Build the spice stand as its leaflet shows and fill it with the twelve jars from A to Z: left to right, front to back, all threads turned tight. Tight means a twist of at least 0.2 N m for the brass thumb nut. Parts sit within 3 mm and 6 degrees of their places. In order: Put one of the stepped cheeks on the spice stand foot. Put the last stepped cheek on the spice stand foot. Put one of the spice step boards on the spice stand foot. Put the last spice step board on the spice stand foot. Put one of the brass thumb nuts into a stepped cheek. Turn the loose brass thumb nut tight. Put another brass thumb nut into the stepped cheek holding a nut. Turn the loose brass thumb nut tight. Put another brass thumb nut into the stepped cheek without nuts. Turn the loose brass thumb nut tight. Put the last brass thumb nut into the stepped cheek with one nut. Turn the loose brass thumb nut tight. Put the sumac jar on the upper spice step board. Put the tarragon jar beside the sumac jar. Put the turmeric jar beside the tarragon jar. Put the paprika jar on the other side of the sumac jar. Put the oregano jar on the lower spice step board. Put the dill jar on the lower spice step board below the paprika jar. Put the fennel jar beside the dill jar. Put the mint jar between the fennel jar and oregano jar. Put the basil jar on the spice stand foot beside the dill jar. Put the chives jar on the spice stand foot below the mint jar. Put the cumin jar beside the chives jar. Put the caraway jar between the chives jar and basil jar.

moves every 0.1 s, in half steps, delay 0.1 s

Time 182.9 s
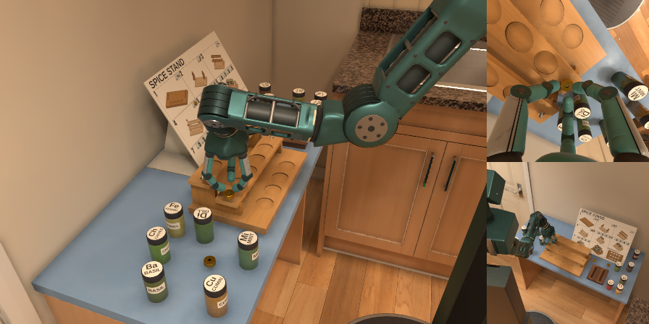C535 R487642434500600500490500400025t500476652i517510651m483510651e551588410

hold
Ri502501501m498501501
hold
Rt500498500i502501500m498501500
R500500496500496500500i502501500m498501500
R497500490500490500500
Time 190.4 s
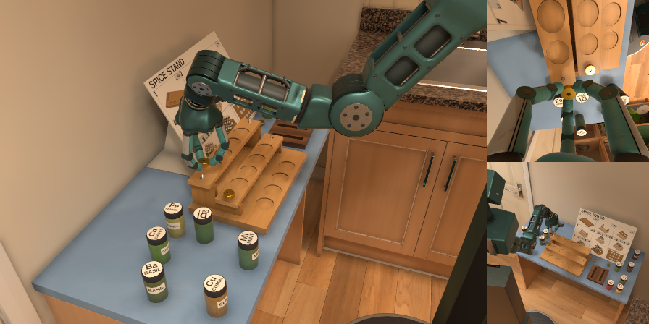C535 R473630439500600501548500412020t500483652i516509652m483510652e545584413

R491524513
R489528513
R493526509i489495495m510495495
R496520504
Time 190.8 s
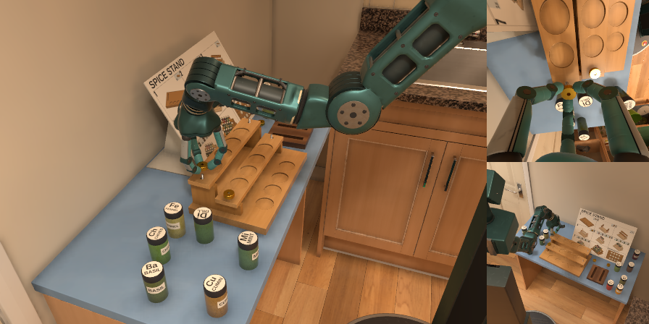C535 R471635441501600500548500412020t500483652i516509652m483510652e544584414

R500514500
R500512500i489495495m511495495
R502512498i489495495m510495495
R502514500498504500500i489495495m510495496
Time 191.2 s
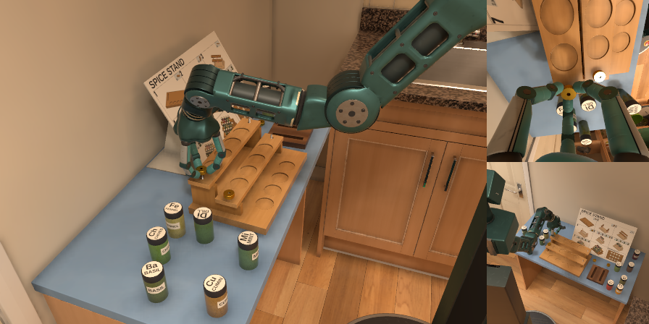C535 R471638442500600501548500412020t500483652i516509652m484509651e544583415

R502514500498516500500i489495495m510496496
R502512500500530498500i490496495m510496496
R502512498500538498500i490496495m510496496
R502512498500540498500i490496496m510496496
